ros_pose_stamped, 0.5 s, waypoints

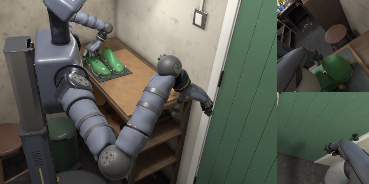R 449 -376 321, 0 0 -100, 100 0 0, 96, tips 15 -12 123, 21 106 124, 4 106 125, -13 107 122, -28 104 102. L 231 566 53, 0 3 -100, 95 33 1, 72, tips 15 -3 125, 24 -90 126, 6 -90 125, -10 -39 64, -21 -39 58. Base. Camera 42 -1061 925, 25 78 -57, 96 -27 5
right_pose: {position: {x: 0.4487, y: -0.3762, z: 0.3208}, orientation: {x: 0.707, y: 0.707, z: 0.000, w: 0.000}}
right_gripper: {position: 0.0960}
right_thumb: {thumb_x: 0.0149, thumb_y: -0.0121, thumb_z: 0.1231}
right_index: {index_x: 0.0211, index_y: 0.1057, index_z: 0.1242}
right_middle: {middle_x: 0.0039, middle_y: 0.1063, middle_z: 0.1253}
right_ring: {ring_x: -0.0125, ring_y: 0.1067, ring_z: 0.1216}
right_little: {little_x: -0.0282, little_y: 0.1044, little_z: 0.1022}
left_pose: {position: {x: 0.2308, y: 0.5662, z: 0.0530}, orientation: {x: -0.581, y: -0.814, z: -0.012, w: 0.009}}
left_gripper: {position: 0.0719}
left_thumb: {thumb_x: 0.0150, thumb_y: -0.0031, thumb_z: 0.1245}
left_index: {index_x: 0.0239, index_y: -0.0900, index_z: 0.1255}
left_middle: {middle_x: 0.0063, middle_y: -0.0900, middle_z: 0.1250}
left_ring: {ring_x: -0.0101, ring_y: -0.0394, ring_z: 0.0640}
left_little: {little_x: -0.0215, little_y: -0.0393, little_z: 0.0582}
base: {forward: 0.0000, left: 0.0000, turn_left: 0.000}

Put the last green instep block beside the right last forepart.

right_pose: {position: {x: 0.4484, y: -0.3768, z: 0.3206}, orientation: {x: 0.707, y: 0.707, z: 0.000, w: 0.000}}
left_pose: {position: {x: 0.2767, y: 0.4998, z: 0.0963}, orientation: {x: -0.377, y: -0.926, z: -0.008, w: 0.009}}
left_gripper: {position: 0.0610}
left_thumb: {thumb_x: 0.0152, thumb_y: -0.0063, thumb_z: 0.1246}
left_index: {index_x: 0.0234, index_y: -0.0864, index_z: 0.1255}
left_middle: {middle_x: 0.0063, middle_y: -0.0867, middle_z: 0.1260}
left_ring: {ring_x: -0.0100, ring_y: -0.0402, ring_z: 0.0664}
left_little: {little_x: -0.0210, little_y: -0.0390, little_z: 0.0585}
